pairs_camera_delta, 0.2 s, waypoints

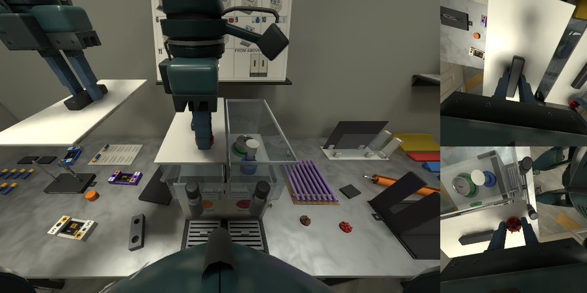R -26 -20 253, 0 74 67, 0 67 -74, 32. L -257 -103 283, 1 75 66, 100 -1 -1, 21. Base. Head 0 41. Camera 532, 0 -75 -66

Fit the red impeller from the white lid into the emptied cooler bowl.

R: position x=+6 y=-24 z=-11 rotation rx=-0.1 ry=+0.0 rz=+0.0 grip=-31 | L: position x=+0 y=+0 z=-1 rotation rx=+0.0 ry=+0.1 rz=+0.0 grip=-21 | base forward=+0 left=+0 turn_left=+0.0 | head pan=+0.1 tilt=-0.1
